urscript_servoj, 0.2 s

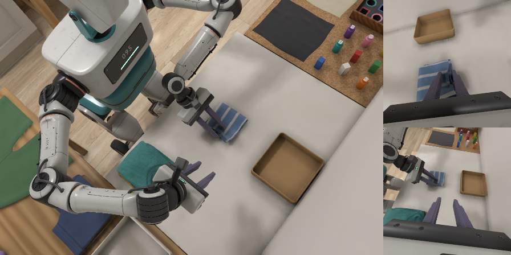R joints 112 45 -93 68 -51 88 -53, 552 -199 214, 7 57 -82, 99 -14 -1, 39. L joints 101 11 -105 113 -125 83 99, 491 -13 19, 65 -2 -76, -13 -99 -8, 32. Torso joints 219. Base. Camera 692 -330 1065, -26 25 -93, 85 52 -10
servoj([1.9584, 0.7871, -1.6193, 1.1927, -0.8845, 1.5309, -0.9318]) # right
rq_move(177) # right
servoj([1.7585, 0.1933, -1.8297, 1.9713, -2.1856, 1.4476, 1.7204]) # left
rq_move(192) # left
set_torso([0.219])
set_base([0.000, 0.000, 0.0000])

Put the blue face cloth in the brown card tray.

servoj([1.9583, 0.7864, -1.6194, 1.1917, -0.8846, 1.5313, -0.9319]) # right
servoj([1.7578, 0.2021, -1.8326, 1.9783, -2.1886, 1.4464, 1.7208]) # left
rq_move(200) # left
